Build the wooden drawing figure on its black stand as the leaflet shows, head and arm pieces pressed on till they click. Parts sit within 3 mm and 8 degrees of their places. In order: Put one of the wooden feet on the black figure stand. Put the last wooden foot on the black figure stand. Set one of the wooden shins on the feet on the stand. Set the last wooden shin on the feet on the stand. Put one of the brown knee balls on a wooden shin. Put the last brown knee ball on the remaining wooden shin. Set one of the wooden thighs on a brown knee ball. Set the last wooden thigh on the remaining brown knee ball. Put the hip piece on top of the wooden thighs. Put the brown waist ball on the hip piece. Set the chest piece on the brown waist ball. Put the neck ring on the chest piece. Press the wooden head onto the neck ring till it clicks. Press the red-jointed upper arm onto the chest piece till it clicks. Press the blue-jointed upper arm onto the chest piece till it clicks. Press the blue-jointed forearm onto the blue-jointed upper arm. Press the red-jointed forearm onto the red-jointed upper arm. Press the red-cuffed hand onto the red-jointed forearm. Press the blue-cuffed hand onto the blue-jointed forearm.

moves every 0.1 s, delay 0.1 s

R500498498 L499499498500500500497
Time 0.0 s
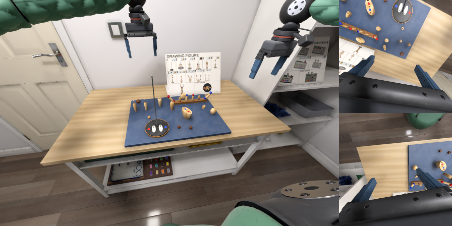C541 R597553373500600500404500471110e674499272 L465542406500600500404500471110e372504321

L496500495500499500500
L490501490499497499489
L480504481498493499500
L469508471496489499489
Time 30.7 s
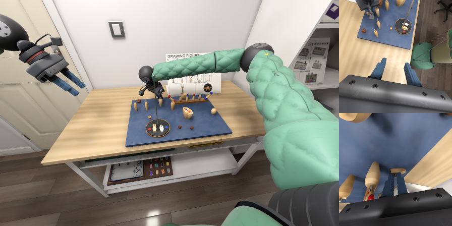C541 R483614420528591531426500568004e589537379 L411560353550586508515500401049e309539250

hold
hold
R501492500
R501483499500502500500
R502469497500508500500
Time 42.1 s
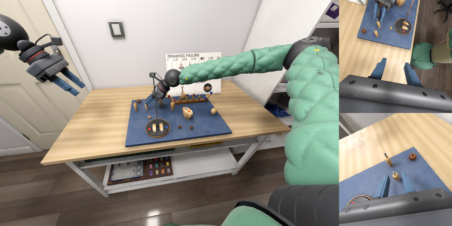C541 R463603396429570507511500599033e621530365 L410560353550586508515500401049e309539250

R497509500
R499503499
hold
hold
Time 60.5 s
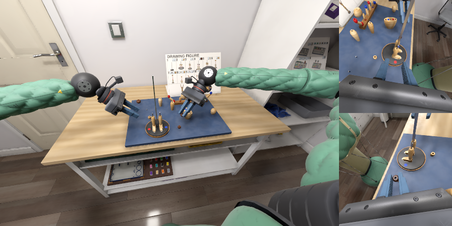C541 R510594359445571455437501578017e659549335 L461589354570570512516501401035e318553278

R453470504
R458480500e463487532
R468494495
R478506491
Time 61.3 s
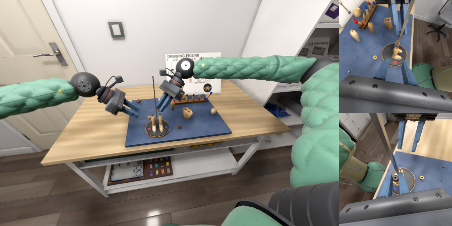C541 R485587357445571456437500578017e638542355 L462589354570570512516501401035e318553278

hold
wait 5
R499501498
R499502498499500501500
R499504498
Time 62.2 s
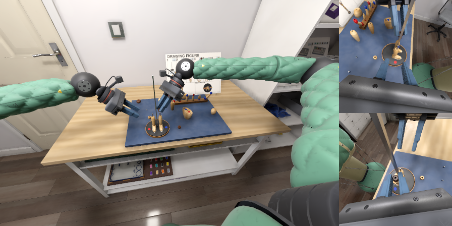C541 R485588357445571456438500578017e638542355 L462589354570570512516501401035e318553278

R499505498
R499505498
R499504498
R499504498
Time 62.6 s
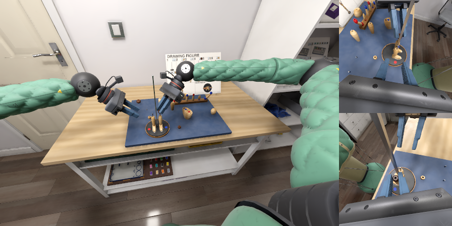C541 R485590357444570456438500578017e639543355 L462589354570570512516501401035e318553278

R499504498
R499505498
R499505498
R499504498
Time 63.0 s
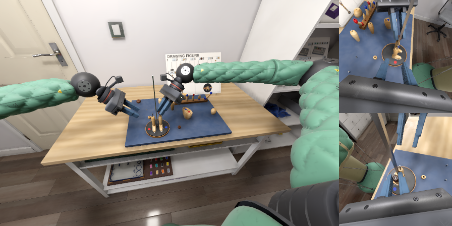C541 R485592357444570455438500578017e639544355 L462589354570570512516501401035e318553278

R499504498e494501504
R499504498e494501504
R499504498e494502504
hold
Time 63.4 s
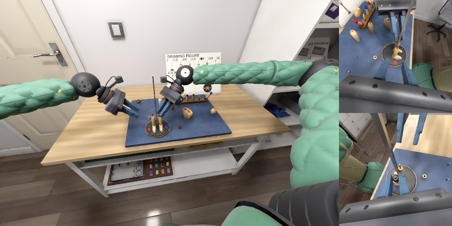C541 R485595357445570455438500578017e639545355 L462589354570570512516501401035e318553278

R499498499
hold
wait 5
R499499498
R499501498
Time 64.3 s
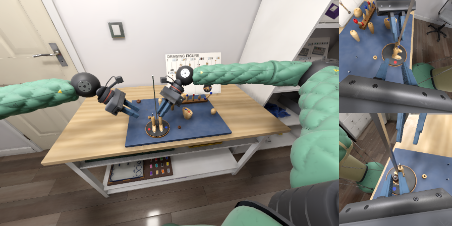C541 R485595357445570455438500578017e638545355 L462589354570570512516501401035e318553278

hold
hold
R499500498501500499511
hold
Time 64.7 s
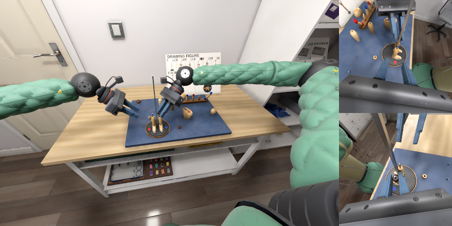C541 R485595357444570456438500578017e639545355 L462589354570570512516501401035e318553278

R499500498500500500500
hold
hold
hold
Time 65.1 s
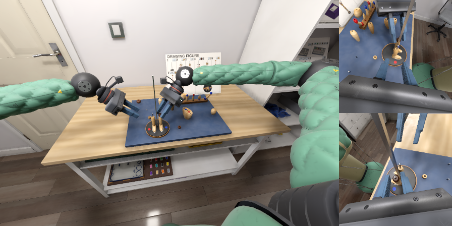C541 R485595357445571456438500578028e638545355 L462589354570570512516501401035e318553278

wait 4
R504494502 L504494496500497503500
R508488507 L510488493499493506500
R515480514 L519478489497488511500
R519474522500499500504 L527470485495484515497
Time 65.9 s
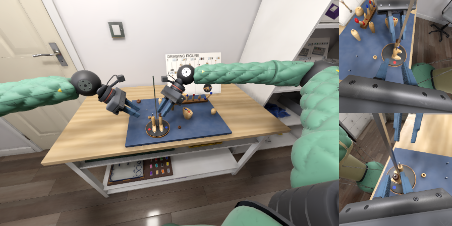C541 R487593358445571456438500578028e640545354 L464587353567573514520501402035e320548279

R518477531 L534468482494479516500
R514483539500500500503e497497502 L539471482493475515500e549430542
R509488537 L542487488496473509500e552443542
R505491529 L543508497500472501500
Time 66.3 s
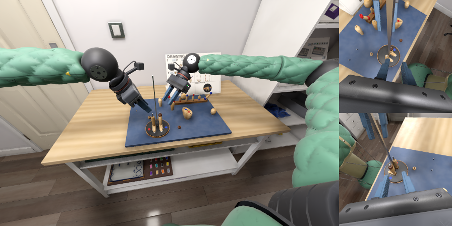C541 R494584372445570455437500578034e642543351 L478575346543587524549500413032e335520295

R502493522 L542524503504472495500e545502547
R502495514 L539536509509474492500e543526550
R501496509 L538544513513476490500e545538551
L534544514514479491500e545546548
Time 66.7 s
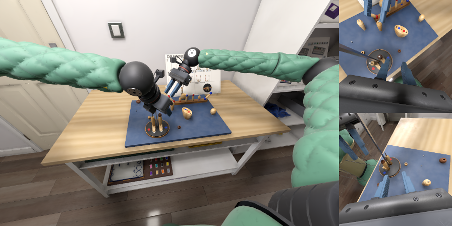C541 R496582382445570455437500578034e640542353 L496584348532584544580501440032e356516314

L529542514512482493500e542547542
L520537513508489495500e531541528
L511530511505494497500e517532516
L503519507e507523508
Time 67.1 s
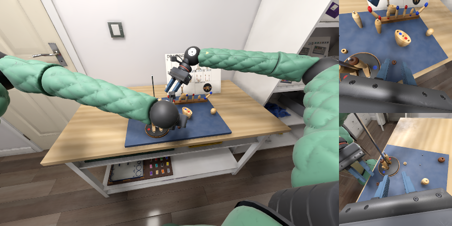C541 R496581383445570455437500578034e640542352 L509602354526572564592500462032e373532331

L500511504
hold
hold
hold
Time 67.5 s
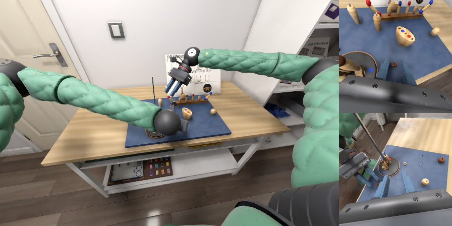C541 R496582383445571456437500578034e640542353 L510609356526571566593500464032e375539333

R500498499
hold
hold
hold
L500499499
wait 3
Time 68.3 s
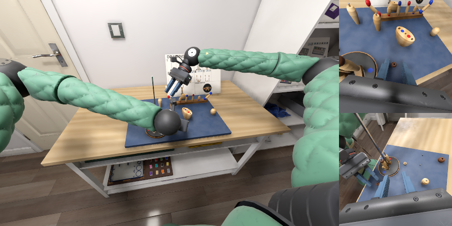C541 R496582383445570456437500578034e640542353 L510609356526571566593500464032e375539333

L500503500
L501508502
R498499499 L501513503
L501515504e501512502
L501512503
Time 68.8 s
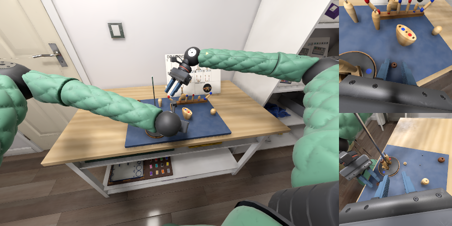C541 R496582383445570456437500578034e640542353 L510613357526571566593500464032e376542334

L501507501
R500497498 L500502500
L499500499
hold
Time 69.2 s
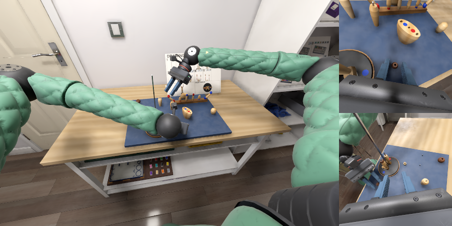C541 R496581383445570456437500578034e640542353 L511616359526571566593500464032e377543334

L499499499500500500468
hold
hold
R499498499
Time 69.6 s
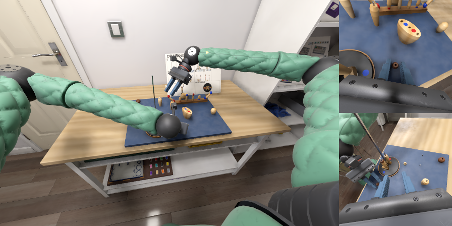C541 R496581383445570456437500578034e640542353 L511616359526571566593500464017e376543334

hold
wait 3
L500491499
L499482498
L496470494499503501500e493476493
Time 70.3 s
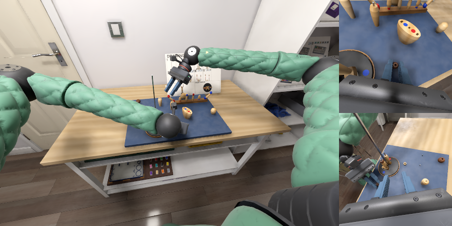C541 R496581383445570456437500578034e640542353 L511615359526571566593500464016e376543334

L492460489497506502500e483463486
L484455480493511504500e471459476
L475455471489517505500e462457464
L471453467488520507500e458454458
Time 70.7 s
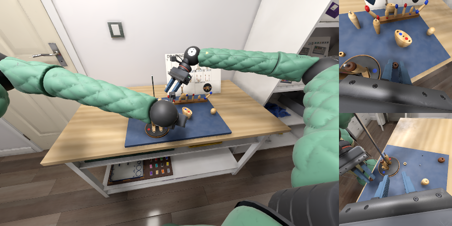C541 R496581383445570456437500578034e640542353 L507600354529575560590501456016e369529328

L470456465488521508500e461459456
L469456467489521508500
L467457471491523508500
L464469486496526504500
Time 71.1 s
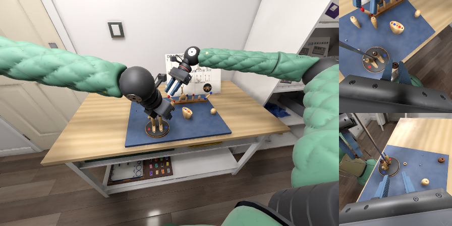C541 R496581383445570456437500578034e640542353 L494581340534586537572501430016e352510309

L461480502500529498500
L465497519504527491500
L473512534506523485500e463568479
L481522539506519483500e472570486
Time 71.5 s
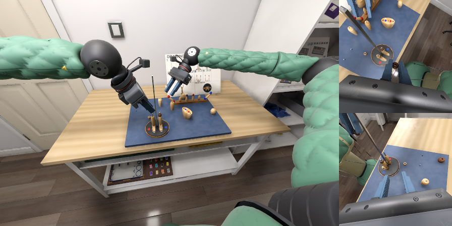C541 R496581384445571456437500578034e640542353 L479572340547586520539500408016e333521293

L490523534505514484500e487562496
L500522523503510489500
L509519512501505494500
L512514505
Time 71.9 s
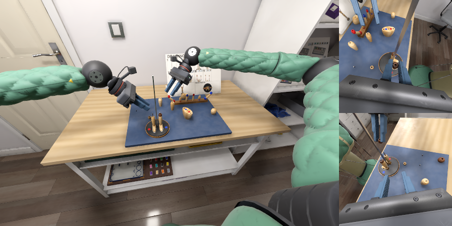C541 R496581383445571456437500578034e641542353 L475582355569572511517500401016e326545289

L509510501501500500500
L505505499
L502501498
hold
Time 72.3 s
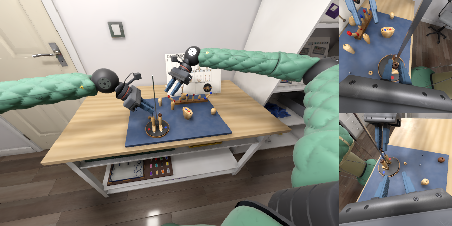C541 R496581383445570456437500578034e641542353 L479587356570571511515500401016e328549293

hold
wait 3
L499499499
L499500499
L499501500
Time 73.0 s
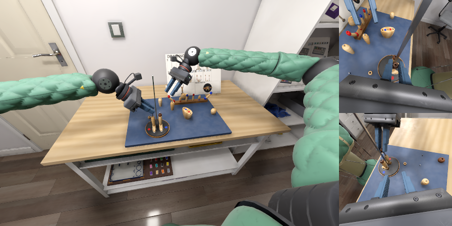C541 R496581383445570456437500578034e640542353 L479587356570571511516500401016e328549293

L499503499
L499504499
L500504499
L500504499
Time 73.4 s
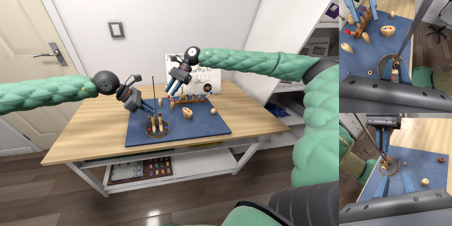C541 R496581383445570456437500578034e641542353 L479589357570571511515500401016e328550293

L500504499
L499503498
L499503498
L500504499
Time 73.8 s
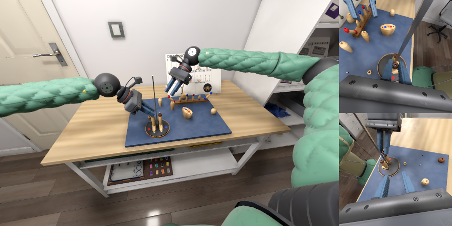C541 R496581383445570456437500578034e641542353 L479592357570571511515500401016e328551293

L500504499
L500504499
L499504499e502502502
L499503499e502502502
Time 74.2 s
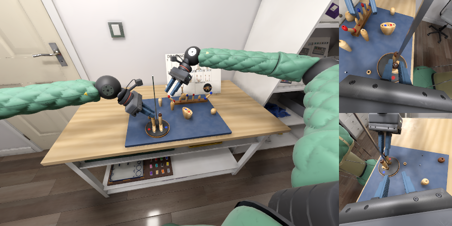C541 R496581383445570456437500578034e641542353 L479594357570571511515500401016e328552293

L499501499
L500501499
hold
hold
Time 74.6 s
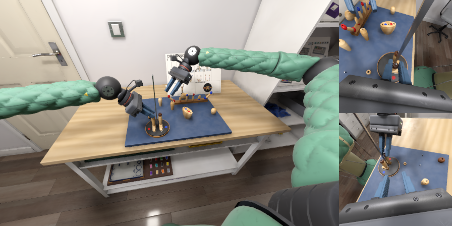C541 R496580383445570456437500578034e641542353 L479595357570571511515500401016e328552293

L499499498500500500511
hold
hold
L500499499
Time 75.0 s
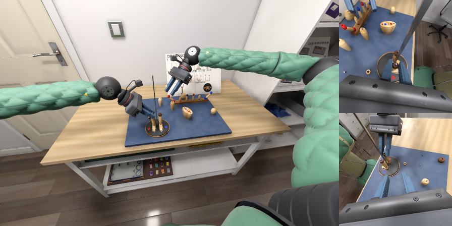C541 R496581383445570456437500578034e640542353 L479595357570571511515500401027e328552293

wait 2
R500499500 L499498499
R503502505 L495494498
R507507512500500500503 L489488497
R514515522 L480480496
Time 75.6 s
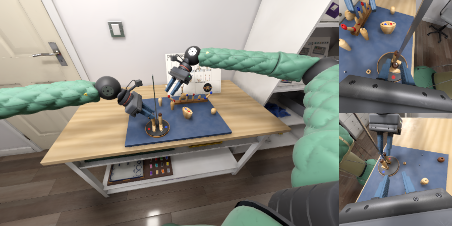C541 R497581385445570456437500578034e641542353 L478594356570571511515500401027e328551293

R519521530500500500504e498509503 L473473495500500500506
R517524530 L471474494
R511524522501500499500 L475479495500500500508
R504520510 L481486496
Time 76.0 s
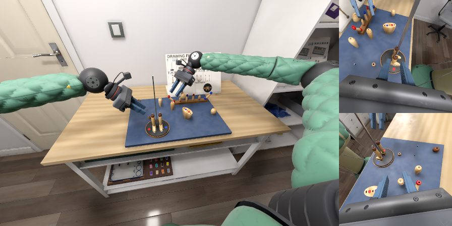C541 R504590396444570455437500578038e641546353 L468585355570571511516500401031e322549284

R498511501 L489491497
R498505497 L495495498
hold
hold
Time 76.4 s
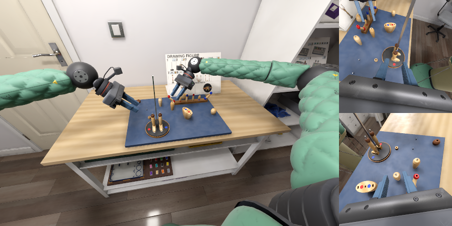C541 R505597399445571456437500578038e641549353 L462581354570571511516500401035e319549279

hold
L499499499
hold
R499498499
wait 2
R498506498
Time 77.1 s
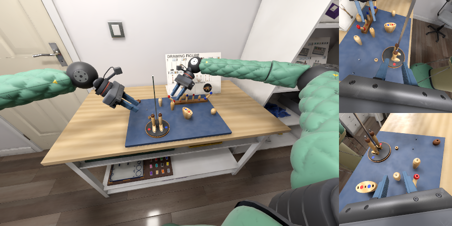C541 R505597399445571456437500578038e641549353 L462581354570571511516500401035e319549279

R496514496
R494521495e493507506
R493524494e492509507
R494519495e493509506
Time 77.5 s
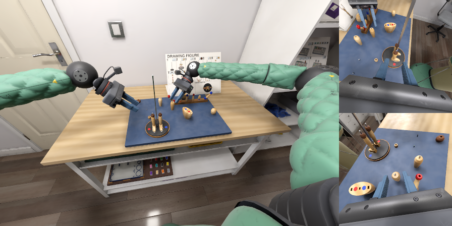C541 R503604397445571456437500578038e640550354 L462581354570571511516500401035e319549279

R496512496e493506506 Le501501502
R498506497e494506505
Re495501504
hold
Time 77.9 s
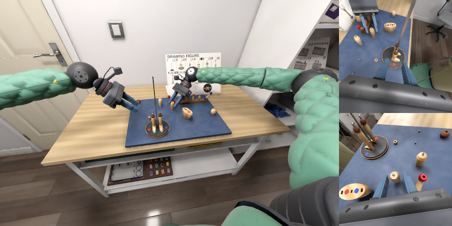C541 R502610396445571456437500578038e639554355 L462582354570571511516500401035e319549278

R499498499500500500462
hold
hold
hold
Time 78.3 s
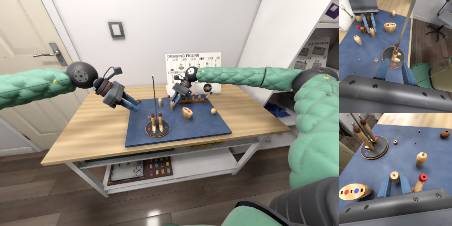C541 R501609396445571456437500578023e639552355 L462581354570571511516500401035e319548279

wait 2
R500491499
R500482498
R497468491
R494458482e499487500
